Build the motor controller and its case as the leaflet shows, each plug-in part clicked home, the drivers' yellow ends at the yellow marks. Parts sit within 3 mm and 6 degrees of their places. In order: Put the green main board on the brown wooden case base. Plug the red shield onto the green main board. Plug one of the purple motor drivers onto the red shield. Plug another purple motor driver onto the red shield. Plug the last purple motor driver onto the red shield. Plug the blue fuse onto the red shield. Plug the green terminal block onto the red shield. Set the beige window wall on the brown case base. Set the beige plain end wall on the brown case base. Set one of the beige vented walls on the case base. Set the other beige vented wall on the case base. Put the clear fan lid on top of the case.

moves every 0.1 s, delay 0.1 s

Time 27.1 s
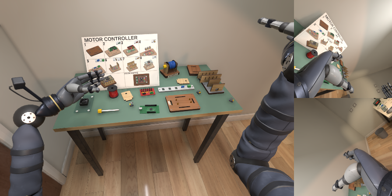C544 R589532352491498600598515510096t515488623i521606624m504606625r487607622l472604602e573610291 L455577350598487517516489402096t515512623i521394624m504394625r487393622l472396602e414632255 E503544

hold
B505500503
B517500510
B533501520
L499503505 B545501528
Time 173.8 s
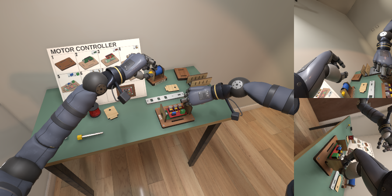C545 R545624363478577560404496471001t515538624i524553626m506554625r490543556l478542551e625565284 L504581363558565549451576458005t515468624i515438626m506456574r490460566l479461560e412605281 E486546

R500503499
R499504499
R499504500
hold
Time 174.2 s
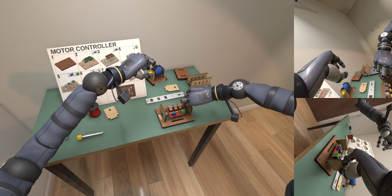C545 R545625363478577560404493473001t515538624i524553626m506554625r490543556l478542551e625565283 L504581363558565549451576458005t515468624i515438626m506456574r490460566l479461560e412605281 E486546

hold
hold
R500502499
R500504500
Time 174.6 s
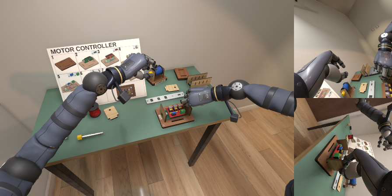C545 R545626363478577560404493473001t515538624i524553626m506554625r490543556l478542551e625565284 L504581363558565549451576458005t515468624i515438626m506456574r490460566l479461560e412605281 E486546

R500504500
R500503500t502513496i498492497m500495498
Rt501504499i499497499m500498499
R500499500t500499500i500501500m500501500
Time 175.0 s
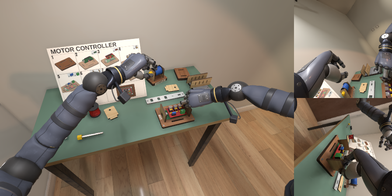C545 R545627363478577560404493473001t515537624i524553626m506554625r490543556l478542551e624566284 L504581363558565549451576458005t515468624i515438626m506456574r490460566l479461560e412605281 E486546

Rt500498500i500502500m500502500
Rt500497500i500503500m500503500
Rt500496500i500504500m500504500
Rt500496500i500507500m500505500r500500503l500498503
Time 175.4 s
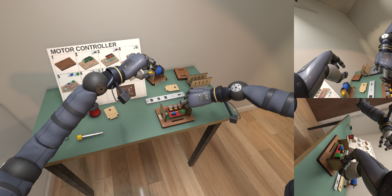C545 R545627363478577560404493473007t514534624i524556626m506557625r490543556l478542551e624566284 L504581363558565549451576458005t515468624i515438626m506456574r490460566l479461560e412605281 E486546

Rt500499500r500499504l500499503
Ri500503499r500498507l501498506
R500498500t501501500r500499504l500499503 L498499501
R500489500r500501504 L490495506
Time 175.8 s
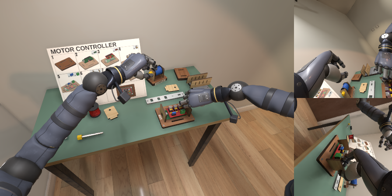C545 R545627363478577560404493473014t514532624i524561625m506561625r490541561l478540555e624566284 L504581363558565549451576458005t515468624i515438626m506456574r490460566l479461560e412605281 E486546

R500479501500501500500t500497500i500503500m500504500r500500502l500500502 L481492512
R501475505499507500500r500500502 L477498514501501500500
R503476511499513501500t500497500m500503500 L479505513
R504481514498516501500r500499501l500500502 L487506508
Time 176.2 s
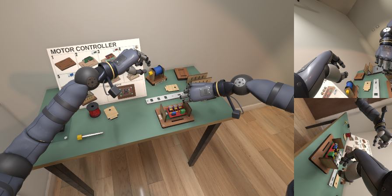C545 R546618365482577561402493480019t515530624i524564625m506564625r490541564l478540558e625564283 L496580368559564549450577459005t515468624i515438626m506456574r490460566l479461560e408601282 E486546

R505487516498518501500r500499501
R505491516498518501500 L500500500500499500500
R505493516498518501500r500500501l501499501
R505494517498519501500r500500501 L500500500
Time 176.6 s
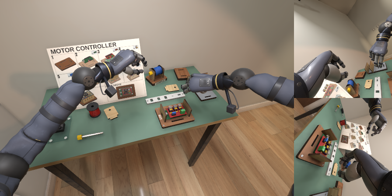C545 R549613372497579561401491506020t515529624i524564625m506565625r490540565l478540559e625562283 L494581370559564550451577459005t515468624i515438626m506456574r490460566l479461560e406600282 E486546

R505495517498519501500
R505496517498518500500
R506497517498519500500
R506498517498519501500
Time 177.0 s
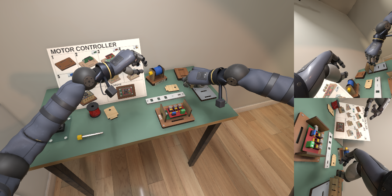C545 R551611378511581558405491530020t515529624i524564625m506565625r490540566l479539560e623563287 L494581370559564550451577459005t515468624i515438626m506456574r490460566l479461560e406600282 E486546

R505498517498518501500e491502514
R505498517498518500500
R505499517498519500500
R505500517498519501500
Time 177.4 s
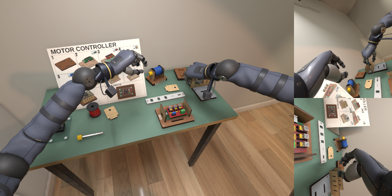C545 R555611387527583549419492559020t515529624i524564625m506565625r490540566l479539560e619564293 L494581370558564550451577459005t515468624i515438626m506456574r490460566l479461560e406600282 E486546

R505500517499518501500
R505501517498518500500
R506502517498518500500
R506502518498518500500
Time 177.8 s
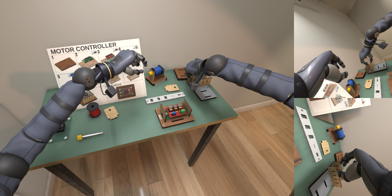C545 R558611394538585537439493579020t515529624i524564625m506565625r490540566l479539560e613567301 L494581370558564550451577459005t515468624i515438626m506456574r490460566l479461560e406600282 E486546

R506504518498518500500
R505506518499518501500
R505509517499517501500
R504513512499513500500
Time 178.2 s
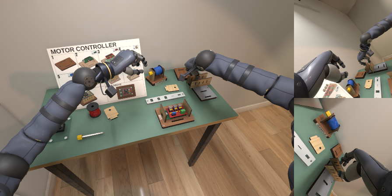C545 R561614401545586523463495593020t515529624i524564625m506565625r490540566l479539560e605570308 L494581370558564550451577459005t515468624i515438626m506456574r490460566l479461560e406600282 E486546

R502516507499508500500e489503508
R501511502
R501503500
hold
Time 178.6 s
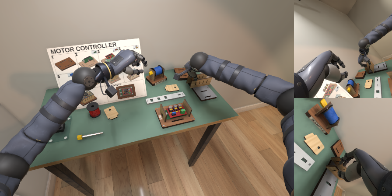C545 R562619404547587517472496596020t515529624i524564625m506565625r490540566l479539560e600572312 L494581370558564550451577459005t515468624i515438626m506456574r490460566l479461560e406600281 E486546

hold
hold
R504509501
R509517502501500500500
R510518502
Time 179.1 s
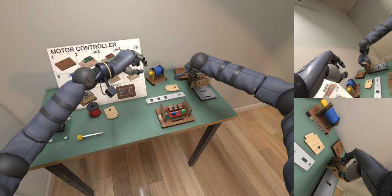C545 R563620404547587517472496596020t515529624i524564625m506565625r490540566l479539560e600572312 L494581370559564550451577459005t515468624i515438626m506456574r490460566l479461560e406600282 E486546

R508514503t500504500i500496500m500495500
R504509502t500505500i500495500
R502504501t500505500m500495500
Rt500505500i500495500m500494500
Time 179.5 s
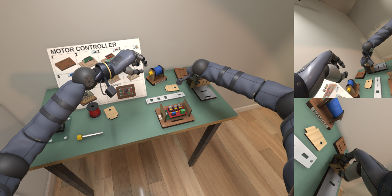C545 R566626405547587518472495596014t515532624i524561625m506561626r490540566l479539560e600574311 L494581370559564550451577459005t515468624i515438626m506456574r490460566l479461560e406600282 E486546

Rt500505500i500495500m500495500
Rt500505500i500495500m500494500
Rt500505500i500495500m500494500
Rt500502499i499499499m500498499
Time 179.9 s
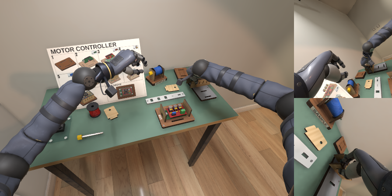C545 R566627405547586518472495596005t515537625i524556626m506556626r490540566l479539560e601575311 L494581370559564550451577459005t515468624i515438626m506456574r490460566l479461560e406600282 E486546

Rt501509496i499497498m500497497r500500499l500500499
Rt502516494i498494497m499494496r500500497l500500497
Rt502519493i498492497m499492496l501500497
Rt502517494r500500497
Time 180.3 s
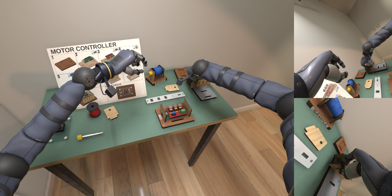C545 R566627405547586518472495596002t515538624i524555625m507555625r490540565l479539559e601575311 L494581370559564550451577459005t515468624i515438626m506456574r490460566l479461560e406600282 E486546

Rr500500497l501501497
R500498499
R499490499r500500497
R497482498r500500497l500500498
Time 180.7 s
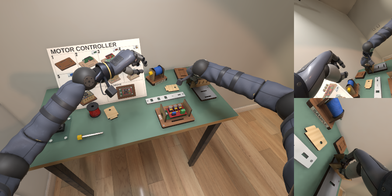C545 R566627405547586518472495596001t515539624i523555625m506555625r490540562l479539556e601575311 L494581370559564550451577459005t515468624i515438626m506456574r490460566l479461560e406600282 E486546

R487478488
R475479478t501516494r500501497l500500498
R467484472499500499500
R463490469e494498505
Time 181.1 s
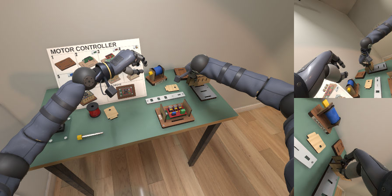C545 R561618400547586518472495596001t515539624i523555625m506555625r490540558l479540553e602572311 L494581370559564550451577459005t515468624i515438626m506456574r490460566l479461560e406600282 E486546

R462495468r499501499l500501499e491499507
R463497468
R462499467498500499500
R462501467r500501499l500501499
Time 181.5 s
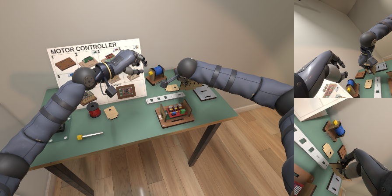C545 R544615386547586518472496596001t515539624i523555625m506555625r490542557l479541552e598572313 L494581370559564550451577459005t515468624i515438626m506456574r490460566l479461560e406600282 E486546

R462503468
R464506468
R467509470499501499500e475507511
R471511475
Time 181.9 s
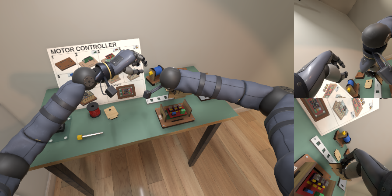C545 R528616372548586517472497596001t515539624i523555625m506555625r490542556l478542551e590577318 L494581370559564550451577459005t515468624i515438626m506456574r490460566l479461560e406600282 E486546

R480513484499500500500
R490515492
R497510497499500500500
hold
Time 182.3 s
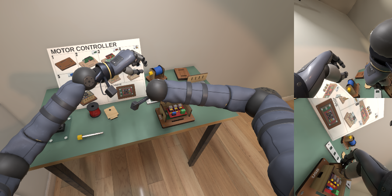C545 R520621365549586515472498596001t515539624i523555625m506555625r490542556l478542551e583580320 L494581370559564550451577459005t515468624i515438626m506456574r490460566l479461560e406600282 E486546

R500500500
hold
hold
hold
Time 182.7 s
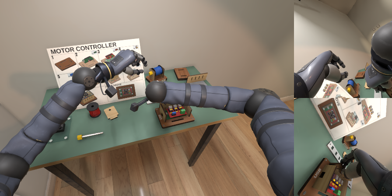C545 R519623364549586515472499596001t515539624i523555625m506555625r490542556l478542551e582580320 L494581370559564550451577459005t515468624i515438626m506456574r490460566l479461560e406600282 E486546

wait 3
R501500497502500500500
R502500495504499501500
R501501496t501515494m499491495r500501500
R501503499
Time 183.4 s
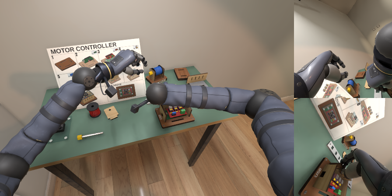C545 R519623364548586517472497596001t515539624i523555625m506555625r490542556l478542551e583581319 L494581370559564550451577459005t515468624i515438626m506456574r490460566l479461560e406600281 E486546

R500505500
R500505500
hold
hold
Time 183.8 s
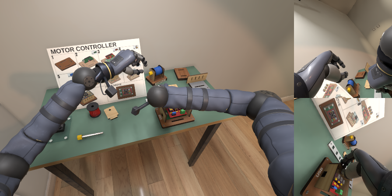C545 R519625363548586518471495596001t515538624i523555625m505554625r490543556l478542551e584582319 L494581370559564550451577459005t515468624i515438626m506456574r490460566l479461560e406600281 E486546

hold
hold
R500502500
R500504500
R501505500
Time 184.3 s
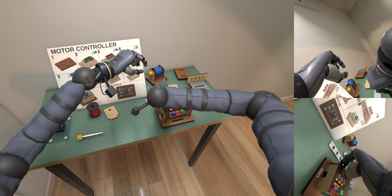C545 R519625363548586518471495596001t515538624i523555625m505554625r490543556l478542551e584582319 L494581370559564550451577459005t515468624i515438626m506456574r490460566l479461560e406600282 E486546

R502504500t501512496i499495498m500494497
Rt500504499i500498499m500498499
Rt500499500i500501500m500501500
Rt500498500i500502500m500502500
